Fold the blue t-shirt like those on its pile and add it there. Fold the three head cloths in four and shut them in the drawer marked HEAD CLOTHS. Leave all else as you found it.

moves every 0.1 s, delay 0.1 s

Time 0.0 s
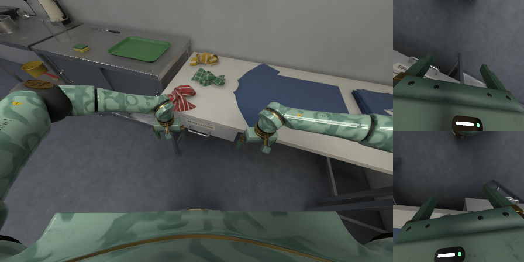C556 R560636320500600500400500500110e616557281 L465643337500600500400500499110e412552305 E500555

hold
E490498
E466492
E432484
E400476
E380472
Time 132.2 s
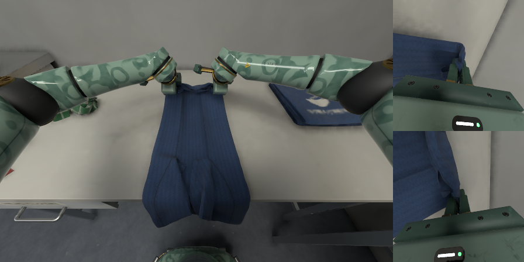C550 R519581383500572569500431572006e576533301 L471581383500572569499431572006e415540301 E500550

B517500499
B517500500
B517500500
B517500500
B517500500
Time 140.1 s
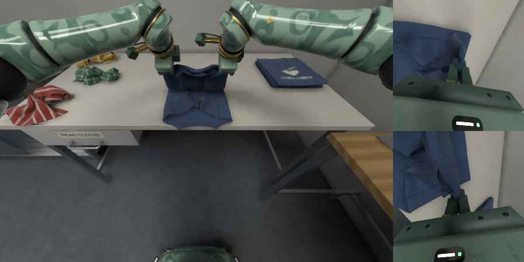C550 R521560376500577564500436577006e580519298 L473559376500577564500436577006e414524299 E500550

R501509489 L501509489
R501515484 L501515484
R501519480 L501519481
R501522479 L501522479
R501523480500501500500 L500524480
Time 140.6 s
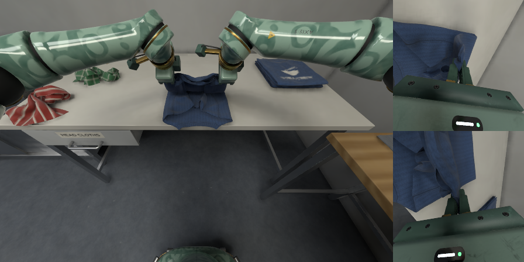C550 R521567368500576565500435576006e585522297 L473567369500577564500436577006e410528298 E500550

R500524481 L501525481
R500525482 L500525483
R500526484 L500526484
R500527486499500500500 L500527485
R500528490498500500500 L500529489499500500500
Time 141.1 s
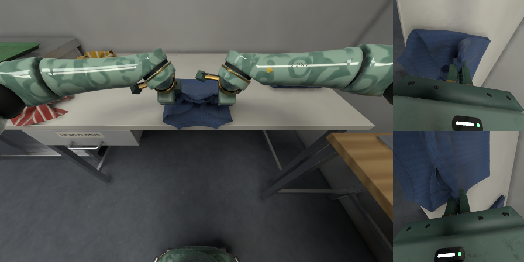C550 R521581359500576565501435576006e587528297 L474581360501577564500436577006e406535298 E500550

R500529493498500500500 L500529493498500500500
R500524496498500500500 L500524497498500501500
R500517497498500500500 L500517498498500500500e502505501
R500509498 L500508498e501501500
hold
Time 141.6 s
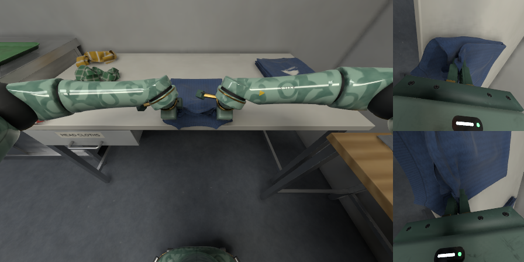C550 R521593357500579562501438579006e587534298 L474593357500579562500438579006e407540298 E500550

hold
hold
L500500500
hold
R500501499 L500501499
R500503500 L500504499
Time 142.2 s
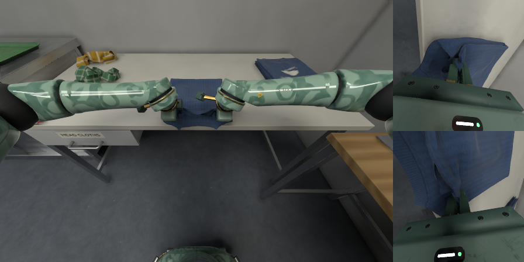C550 R521594357500579562500438579006e587534298 L473594357500579562500438579006e407541298 E500550

L500505499
R500500499 L500503500
L500502499
R500500499 L500502499
L500502500
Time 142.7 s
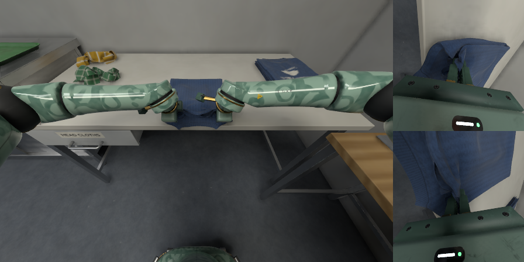C550 R521595357500579562500438579006e587535298 L474596357500579562500438579006e407542298 E500550

R500501500 L500502500
hold
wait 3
R500500500
R500501500
L500502499
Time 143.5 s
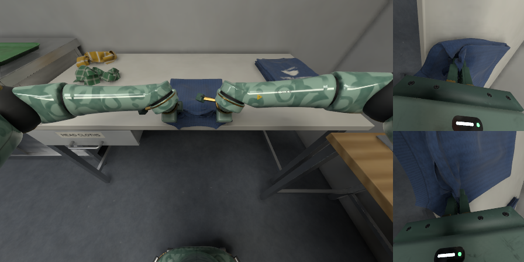C550 R521595357500579562500438579006e587535298 L474596357500578562500438578006e407542298 E500550

hold
R500501499
R500501497 L500502497
R500501493 L500502493
R500501490 L500502490
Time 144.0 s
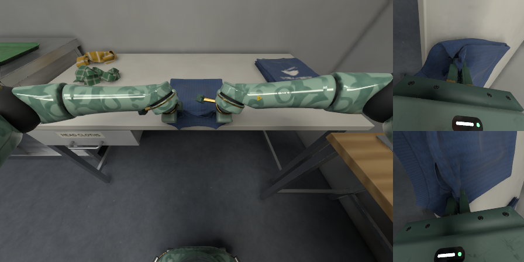C550 R521596356500578562500438578006e587535298 L474596356500578562500438578006e406542298 E500550

R501501489 L499502489
R501501489 L499502489
R500501490 L500502488
R500501490 L500502488
R501501489 L500502489
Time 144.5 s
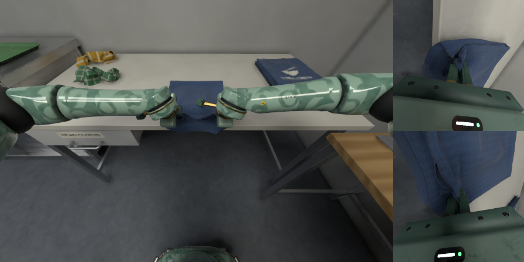C550 R521596351500578562500438578006e588534298 L473596351501578562500438578006e405542297 E500550

R501501489 L500502489
R500502489 L500502489
R500502492 L500502491
hold
R501501498
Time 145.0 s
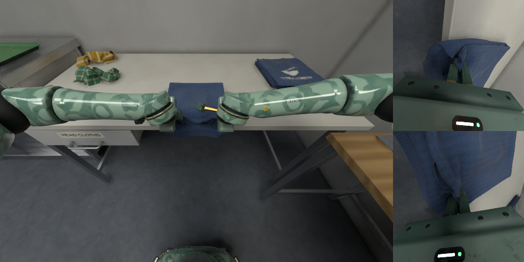C550 R521596347500578562500438578006e589534297 L474596347501578562500438578006e404542297 E500550

hold
hold
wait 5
R500498499497500499500 L499499498497500501500
R500495498496500499500 L499495498496500501500
R501493498496501500500 L500492498495501500500
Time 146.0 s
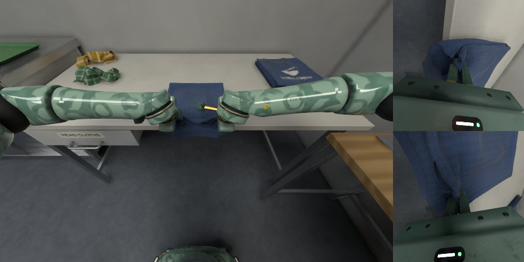C550 R521595346500580560500440580006e589533297 L473595346500580560500440580006e404540297 E500550

R501492498496501500500 L500491498496501500500
R500494499497500500500 L500494498497500500500
hold
hold
hold
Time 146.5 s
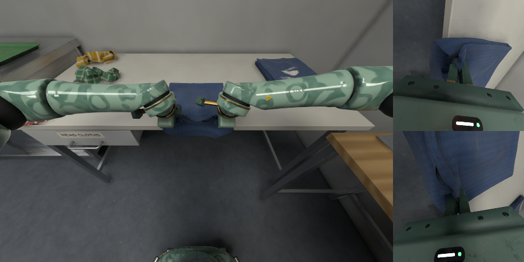C550 R521593346501583556500443583006e589531297 L473593346500583556501444583006e404539297 E500550

R500500496497500500528 L500499497497500500529
R500501493493500500500 L500500494493500500500
R500501488489500500500 L500500489490500500500
R500501484487500500500 L500501485488500500500
R500502482489500500500 L500502483489500500500
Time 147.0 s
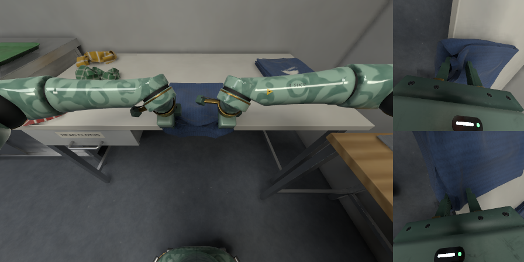C550 R521593341501590544500456590034e589531297 L473593342500589545501455589035e404538297 E500550

R500504482491500500500 L500504482490500500500
R500504482492500500500 L500504482491500500500
R500504482492500500500 L500504482493500500500
R500503483495500500500 L500503482495500500500
R499502483497500500500 L500502482
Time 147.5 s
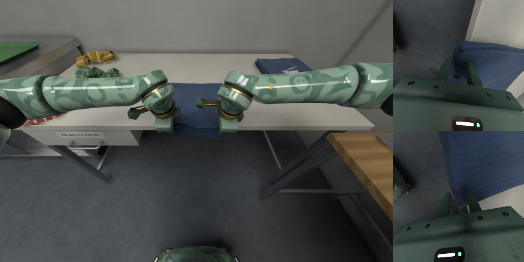C550 R521596332500595531500469595034e590531297 L473595332500595532501468595035e404539297 E500550

R499501483 L500501483498500500500
R499501483499500500500 L500502483
R500501483499500500500 L501501483499500500500
R500501483498500500500 L500501483499500501500
R501500483 L499500483498500501500
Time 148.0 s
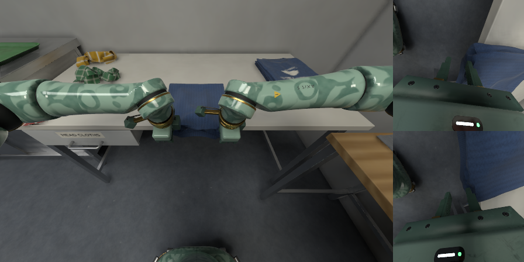C550 R521596323500596529500471596034e591531296 L473596323500596530501470596035e402539296 E500550

R502499484 L499500484
R503496485 L498496485500500500500e497495499
R504493487502500500500 L496493487502500500500e495492498
R504489490 L496489490503500500500
R504487491502500500500 L497486492
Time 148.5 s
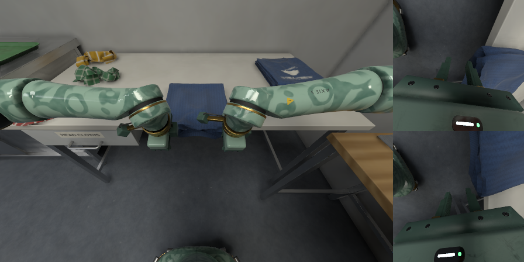C550 R523593316500595531500469595034e593529294 L472593316500595531501469595035e400536295 E500550

R503486493502500500500 L497485493501500500500
R503485495 L497485494502500500500
R503484495501500499500 L496485495
R503484496502500500500 L497485496501500500500
R502488497 L497487497501500500500
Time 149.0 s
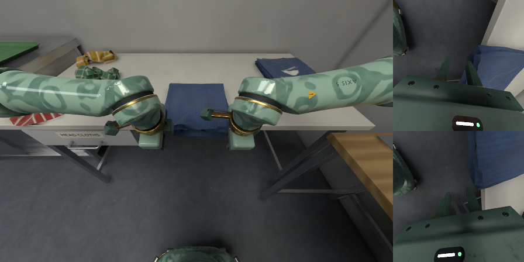C550 R524585313500594534500466594034e596524293 L470585313500594534501466594035e398532293 E500550

R502491498501500500500 L498490499
hold
hold
L500500499
hold
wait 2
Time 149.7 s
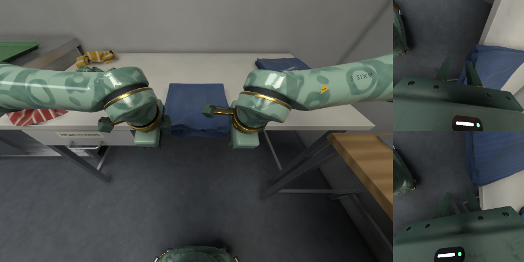C550 R525583313500594534500466594034e596523292 L470583313500594534501466594035e398530293 E500550

R509499501501501500540 L491499501502500500540
R520499502503503501540 L480499502503500500540
R531499503504504502535 L469499503504500500540
R540499505505505502500 L461499505505500500519
R544499505506505502500 L457500506506499500500
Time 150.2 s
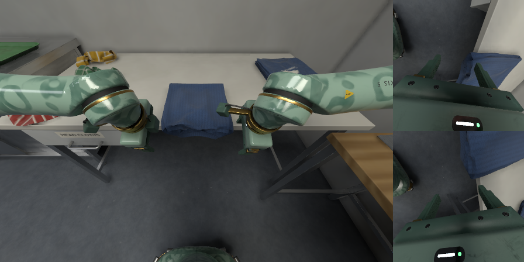C550 R537583314500592539506461592090e608524284 L457583315500592540501460592090e386531285 E500550

R544499505506505502500 L456500505506499500500
R544500505506506502500 L456499505506500500500e466503459
R542499505505506502500 L458499505506500500500
R534499504504504502500 L466499504505499500500
R525500503503503501500 L475499503503499500500
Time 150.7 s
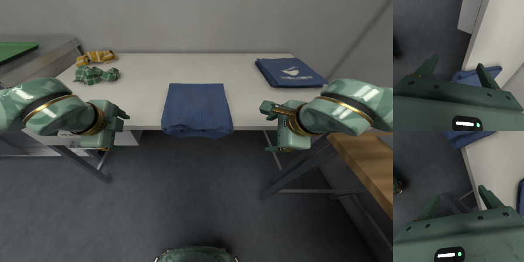C550 R559583317500588548516452586090e626530263 L436583318501587549500451587090e368534264 E500550

R514500502502502500500 L487500502502500501500
L495500501
hold
hold
B499500500
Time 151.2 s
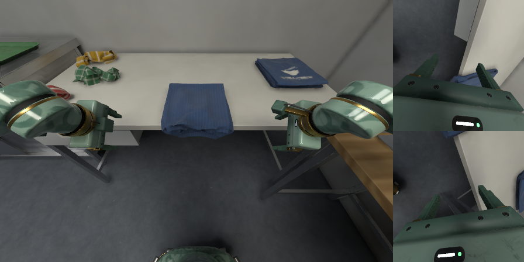C550 R563583317500587550518451585090e628531260 L432583318500586550500450586090e367535260 E500550

B491500500
B476500499
B462500499
B452501499
B448501499
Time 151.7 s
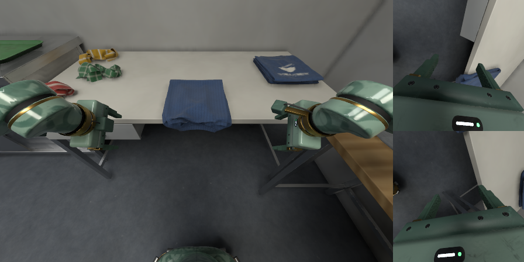C550 R562583318500587550518451585090e627531260 L432583318500586550500450586090e367535261 E500550

B450501498
B457500499
B470500499
B486500500
hold
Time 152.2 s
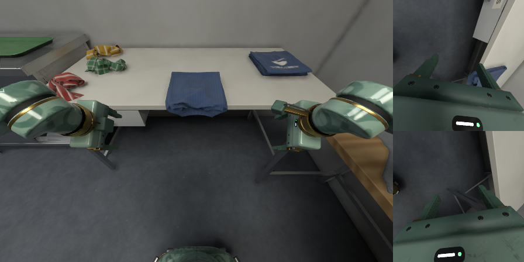C550 R563583318501587550518451585090e628531261 L432583318500586551500449586090e367535261 E500550

hold
hold
hold
hold
hold
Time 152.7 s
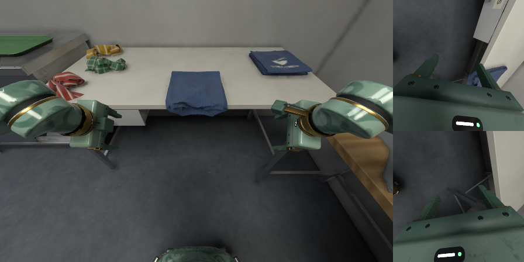C550 R563583317501587550518451585090e628531260 L432583318500586550500450586090e367535260 E500550

hold
L503500499500502500500
L507502498499505499500
L511504497499509498500
L516505497499512497500
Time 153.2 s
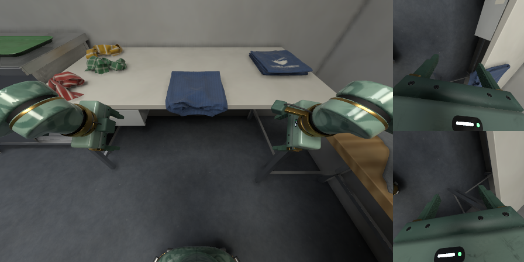C550 R563583317501587550518451585090e628531260 L435584318505587549506450587090e367535261 E500550

L521506495499515496500
L527507493499518494500e499502500
L531506491499521492500
L535505488500523490500
L539502486501524488500
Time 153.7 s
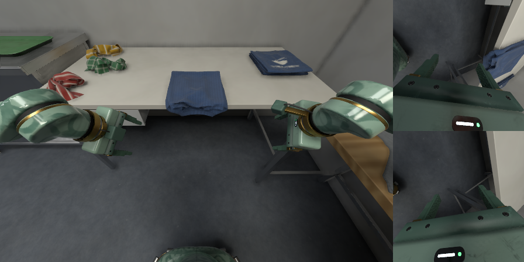C550 R562583317501587550518451585090e628531260 L450587314531585542530450581090e367538262 E500550

L542499484503525485500e500506500
L543494484504525482500e499504499
L543488483506523479500e500507499
L542482484509521477500e500509499
L540476486511518475500e499510499
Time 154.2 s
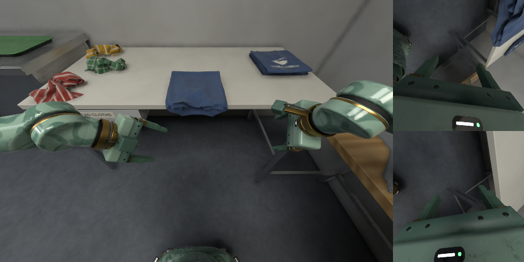C550 R563583317501587550518451585090e628531260 L472584305571565527541431559090e368541262 E500550

L535469490512514473500e500510499
L528465495514509471500e500511498
L521462501516503471500e500511498
L512461508517497472500e501511499
L504462514516492474500e501511500
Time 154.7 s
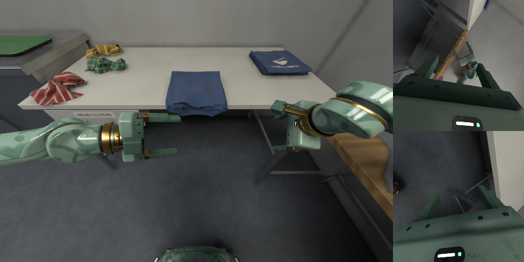C550 R563583318501587550518451585090e628531260 L486566305595516528506406533090e368547262 E500550

L495466521514486476500e502512500
L487474529510480478500e503513502
L479485535505475482500e504513503
L472499540501471487500e505514504
L466510540499468493500e506514504
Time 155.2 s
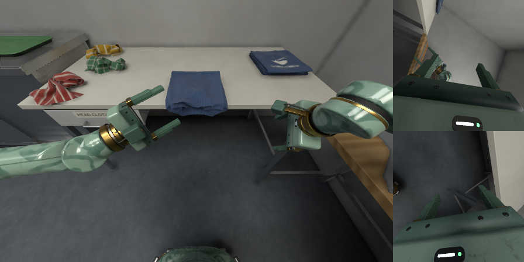C550 R562583317501587550518451585090e628531260 L478555321577479560465407512090e370553263 E500550

L463521536497467499500e506514503
L461529531495468504500e505513503
L461535525493470508500e505512503
L463539518491473512500
L465538511490476514500
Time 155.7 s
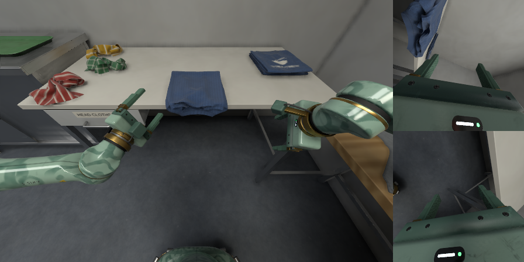C550 R563583317501587550518451585090e628531260 L459570336536491593471404501090e372559264 E500550

L469536505490479515500
L472533501490482514500
L477529498490485513500
L481524496491489512500e503504503
L485519496493492510500
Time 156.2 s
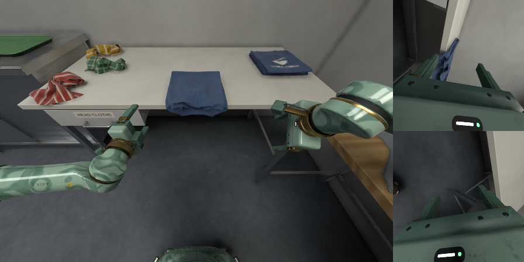C550 R563583317501587550518451585090e628531260 L445587337507512599493401513090e374564264 E500550

L489513497495494507500
L494507498497497504500
L498502499499499502500
hold
hold
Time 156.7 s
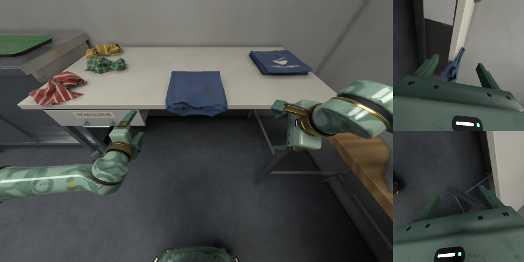C550 R563583317501587550518451585090e628531260 L442590336500517599500401517090e374564264 E500550

hold
R499500499
R495501498499499502500 L500500499
R490503497498497505500
R485504495497496507500
R480505492496496510500
R473505490495495513500e501503500
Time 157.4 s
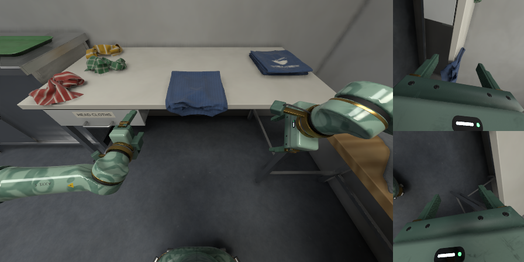C550 R557584316492588547518455588090e628532260 L442590336500517599500401517090e374564264 E500550

R468505488493494516500e500503501
R463503486492494520500e499505501
R459499484492494523500e500508500
R456493482491495527500e500509499
R454487482489497530500e501510499
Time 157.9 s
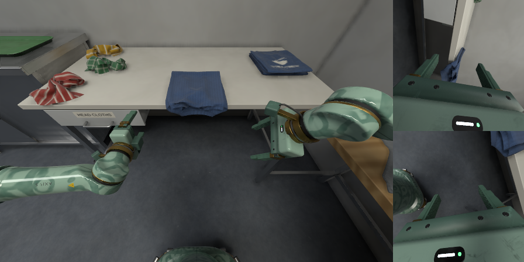C550 R538586309458585532521474594090e627535261 L442591336500517598500402517090e374564264 E500550

R454479484488500533500e500511499
R456471487488502535500e501511498
R460464493487505537500e500512499
R467458501486509539500e499512499
R475454509485512539500e501513498
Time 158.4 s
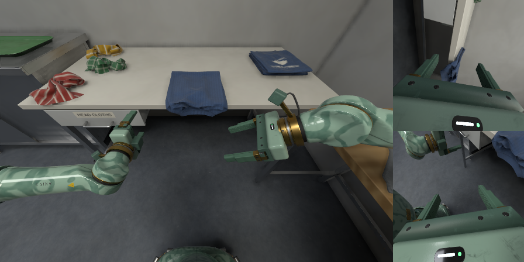C550 R516572303416550520529512595090e627541261 L442591336500517599500401517090e374564264 E500550

R486452518484516539500e501514497
R498455528483519539500e500514496
R506466534481521536500e499514500
R511482536479522533500e496514504
R515496536477523531500
